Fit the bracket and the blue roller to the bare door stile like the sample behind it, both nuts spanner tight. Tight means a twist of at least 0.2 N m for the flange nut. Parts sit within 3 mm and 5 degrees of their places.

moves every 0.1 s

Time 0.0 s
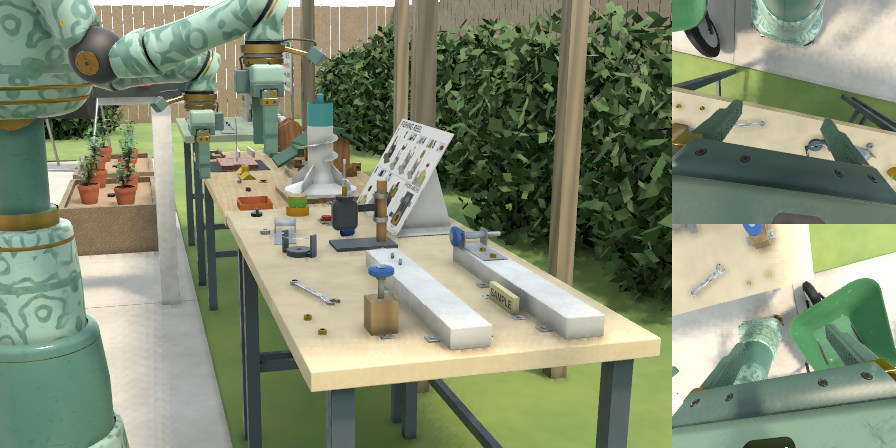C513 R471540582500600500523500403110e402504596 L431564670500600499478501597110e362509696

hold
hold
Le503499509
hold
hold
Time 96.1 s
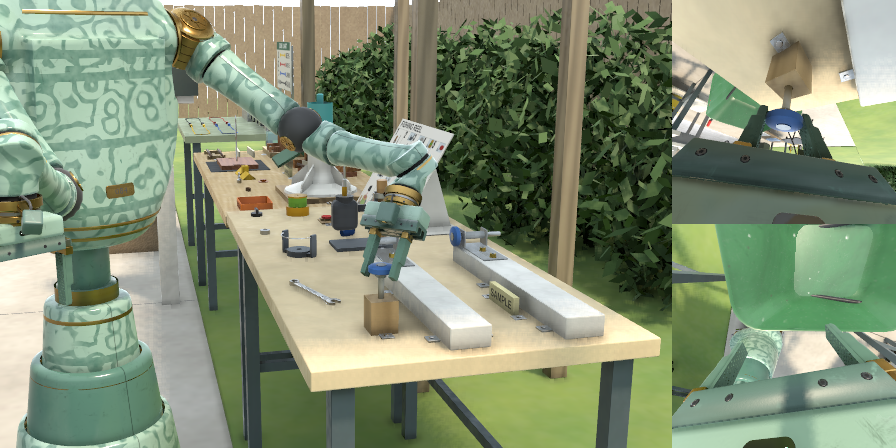C513 R393588521500600499432500426110e382560588 L516598597470582451585500447045e481543674

L499473500
L499463500500500500500
L499457501
L497458505501501499500
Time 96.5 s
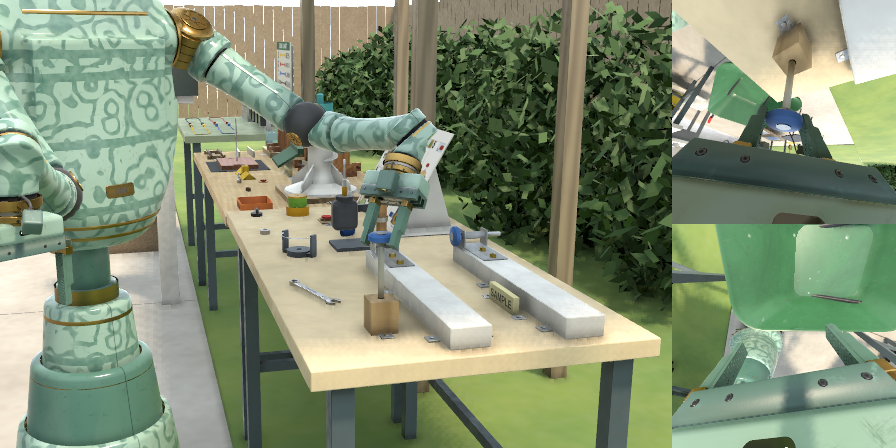C513 R393588521500600500432500426110e382560588 L516582598470582451585499447045e483541678

L491474524509505495500
L485492544517510489500
L481507557521514485500e503500537
L479515562523515483500e500501539
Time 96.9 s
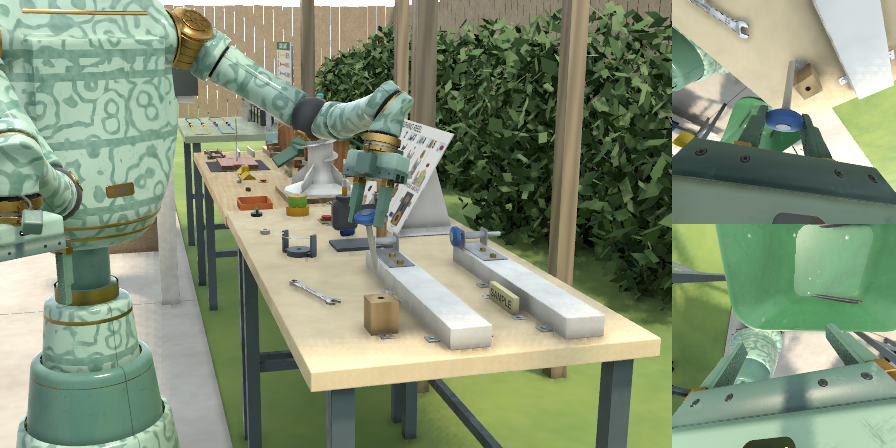C513 R393588521500600500432500426110e382560588 L511579613479594472578498437045e486539691

L480518563523515481500
L481518562522515480500
L482519562521515479500
L482521561519515477500
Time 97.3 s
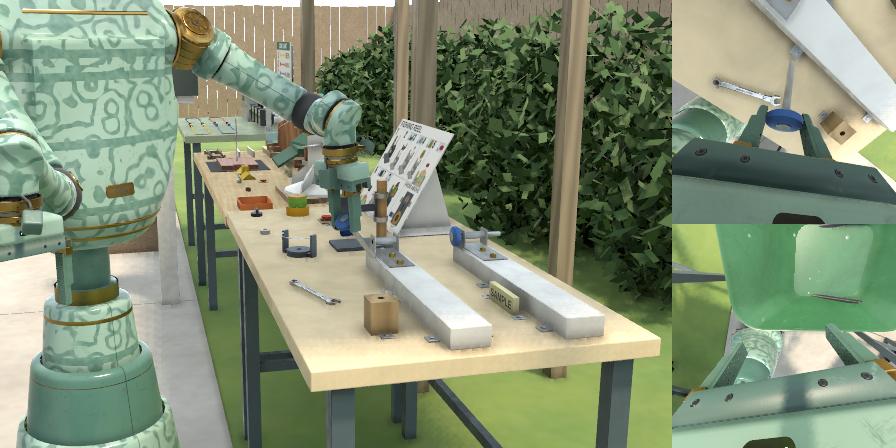C513 R393588521500600500432500426110e382560588 L503588643512599507560499420045e485538708

L483522559518515476500
L484523557517515476500
L485524555515515475500
L485524553513514474500
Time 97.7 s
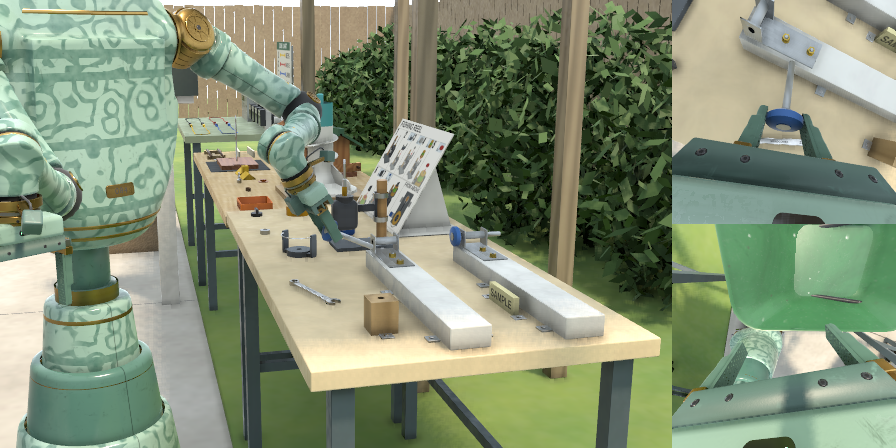C513 R393588521500600500432500426110e382560588 L496598666550584522541499409045e479538724

L485522549511513475500
L486519544509512477500
L490516534507510481500
L496513525504508486500
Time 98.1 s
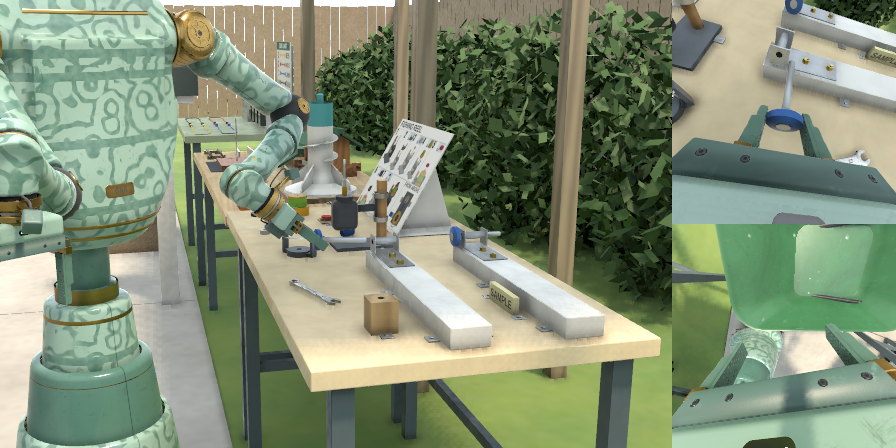C513 R392588521500600499432500426110e382560588 L491607683576561520526500403045e472540733

L501509515502504492500
L504506507501501497500
L505503502
L504501500
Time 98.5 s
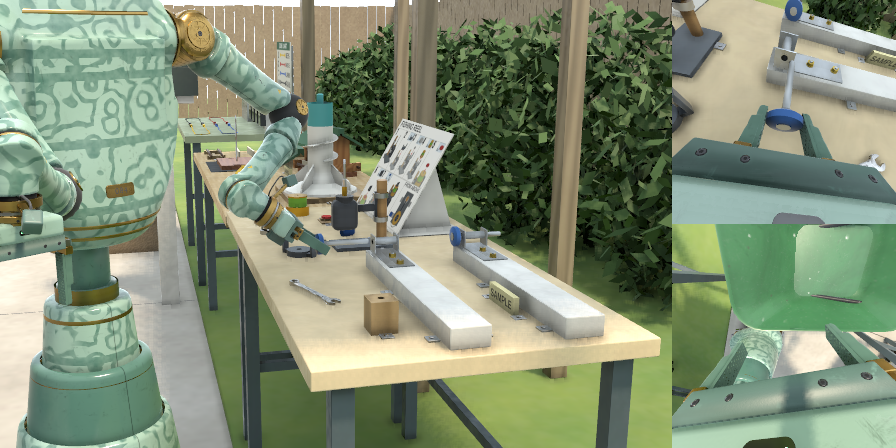C513 R393588521500600499432500426110e382560588 L493609686580557519524500403045e471540734

hold
L500500500
hold
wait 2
L501500507
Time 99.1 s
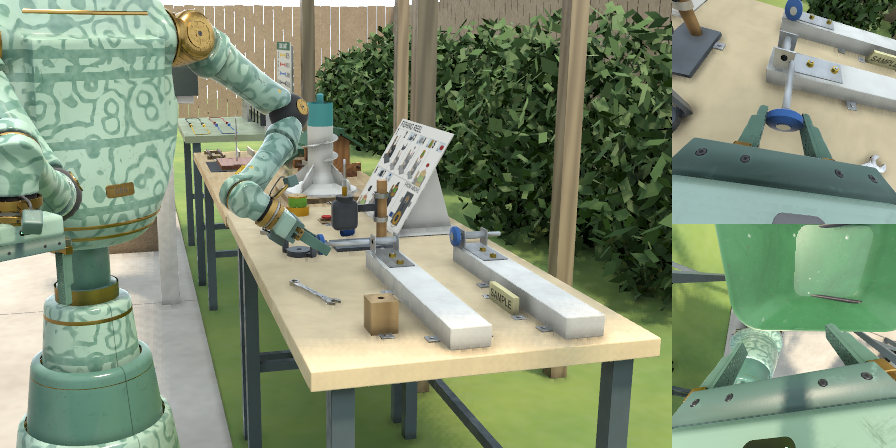C513 R392588521500600499432500426110e382560588 L493609687580557519524500403045e471540734

L503501513500500499500
L504503512
L505504507
L506503503
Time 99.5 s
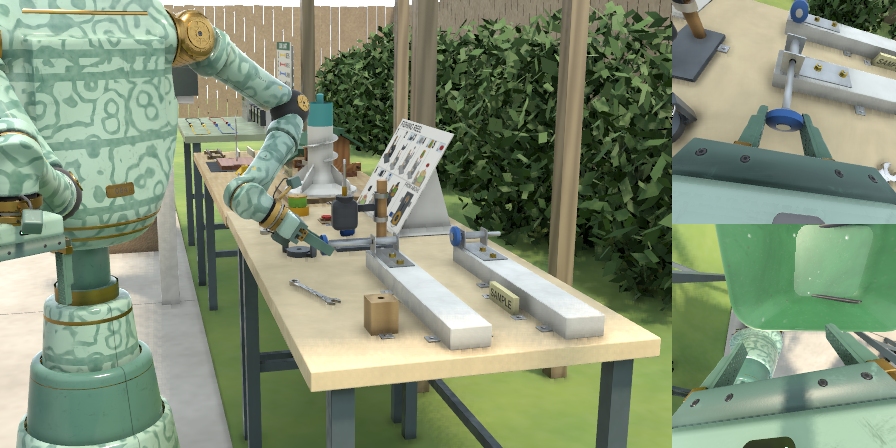C513 R392588521500600499432500426110e382560588 L495611691580557519524500403045e472538736

L507503502
L507501502
L507499502
L505498502
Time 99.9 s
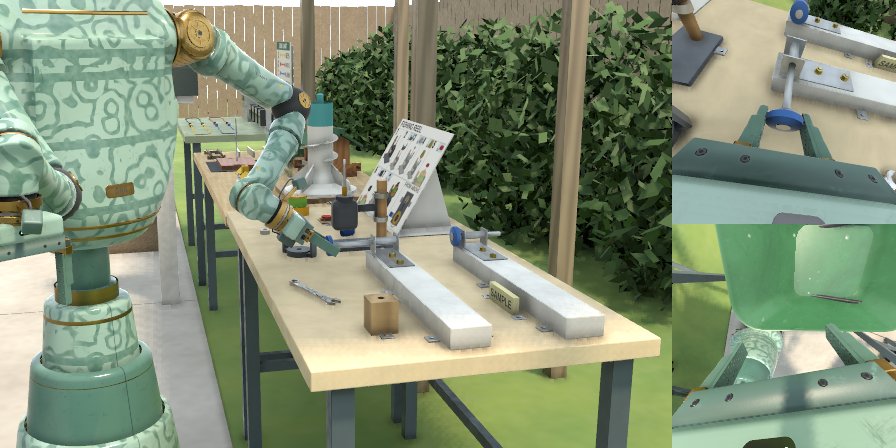C513 R392588521500600499432500426110e382560588 L498611692580557519524500403045e473536736

hold
hold
hold
L508499502
L518499504
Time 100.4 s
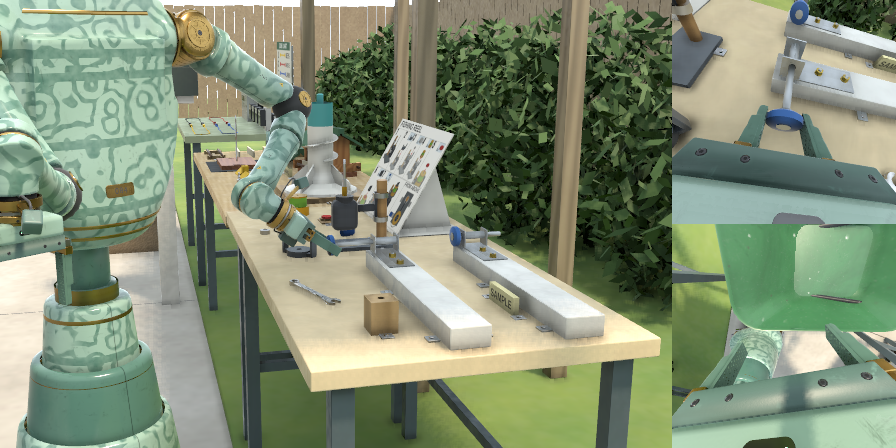C513 R392588521500600499432500426110e382560588 L499611692580557519523500403045e473535737

L526499506
L529499508
L529499508
L528499508
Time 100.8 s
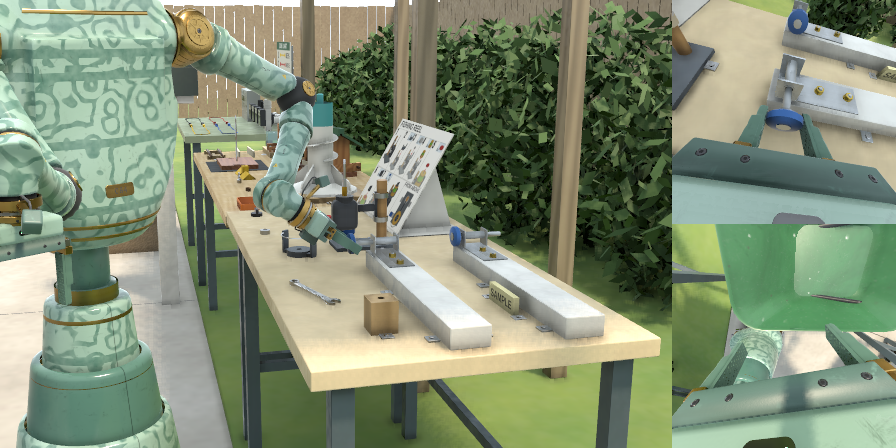C513 R392588521500600499432500426110e382560588 L512611695580557519523500403045e476530737

L521500506
L513500504
L508500503
L507500502
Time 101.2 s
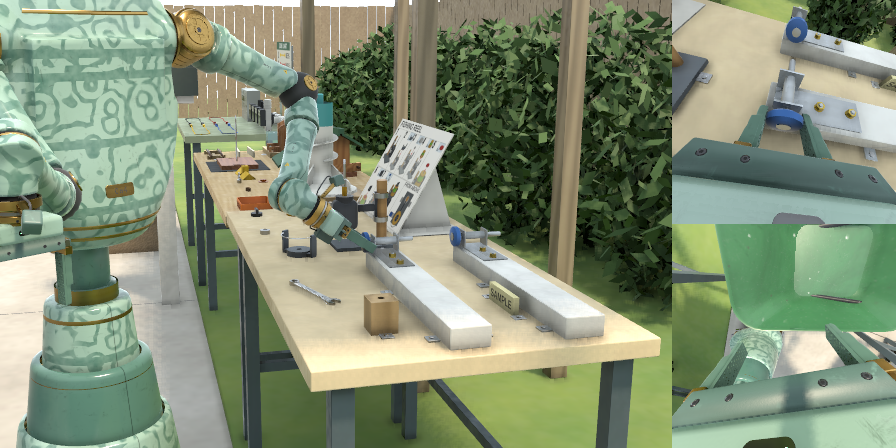C513 R392588521500600499432500426110e382560588 L518611696580557519523500403045e477528738

L505501502
hold
hold
L505501502501500500519
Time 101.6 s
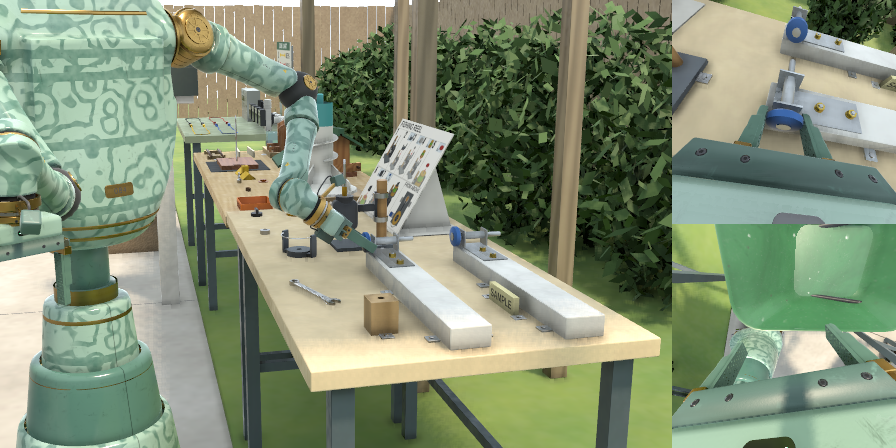C513 R392588521500600500432500426110e382560588 L518611696580557519523500403045e477528738

hold
hold
hold
hold
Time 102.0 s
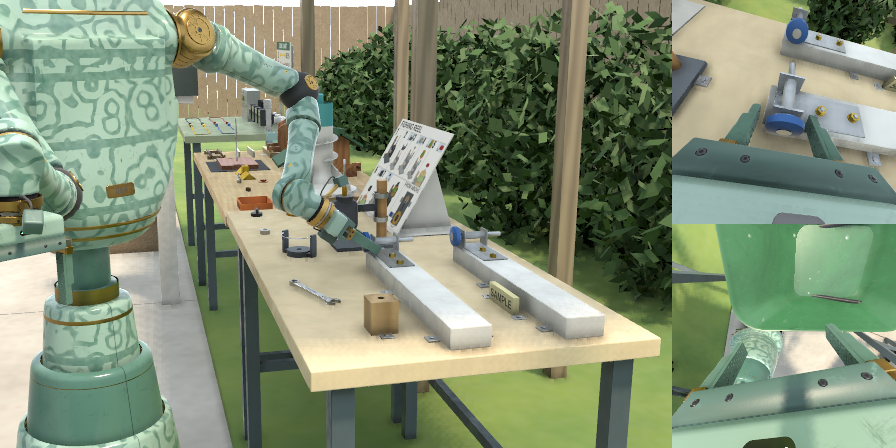C513 R393588521500600499432500426110e382560588 L520611697580557520523501403064e477528738

hold
hold
L491493498
L481485495
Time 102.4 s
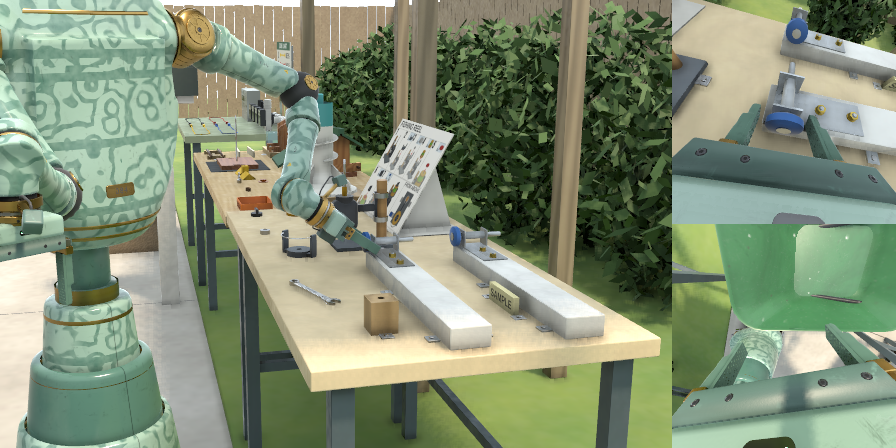C513 R393588521500600499432500426110e382560588 L518610696580557519523500403064e477527738

L475473494
L475463494
L480455495
L486454497500500499500
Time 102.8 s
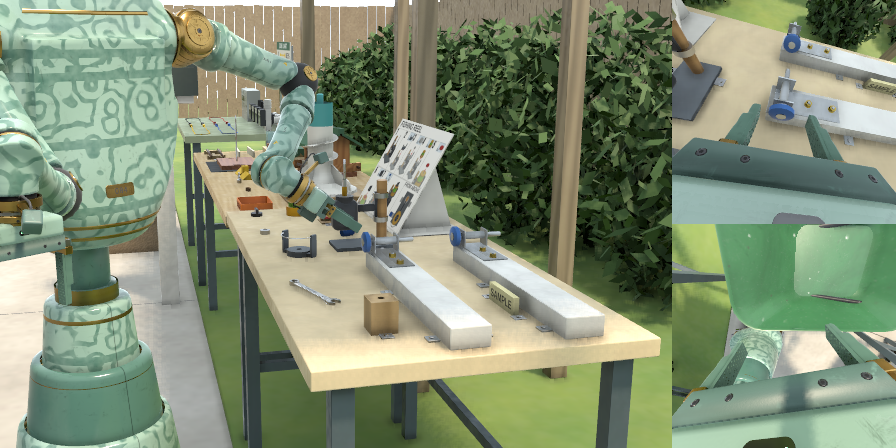C513 R392588521500600499432500426110e382560588 L508595694580557519523500403064e477521742

L491462498
L494474499
L497487500
L499496500
